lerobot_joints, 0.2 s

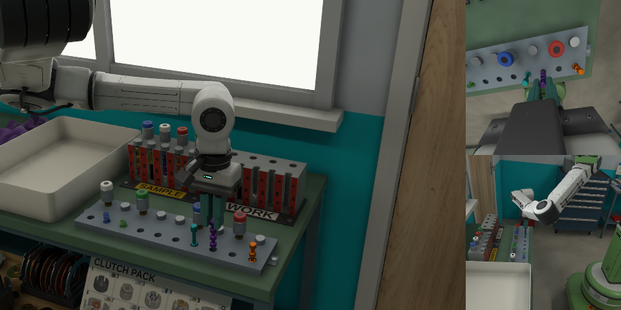R joints -53 61 110 114 -55 -86 -67, 640 -83 886, 0 0 -100, -1 -100 0, 13. Torso joints 547. Base. Camera -131 -412 1434, 84 32 -44, 36 -93 2
{"j1.pos": -53.4, "j2.pos": 60.5, "j3.pos": 110.1, "j4.pos": 114.4, "j5.pos": -55.1, "j6.pos": -85.9, "j7.pos": -67.1, "grip.pos": 14, "t1.pos": 547.5, "forward.pos": 0.0, "left.pos": 0.0, "turn_left.pos": 0.0}

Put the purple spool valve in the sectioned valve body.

{"j1.pos": -51.6, "j2.pos": 63.6, "j3.pos": 104.9, "j4.pos": 117.0, "j5.pos": -60.1, "j6.pos": -89.7, "j7.pos": -68.3, "grip.pos": 11, "t1.pos": 547.0, "forward.pos": 0.2, "left.pos": -0.2, "turn_left.pos": 0.0}
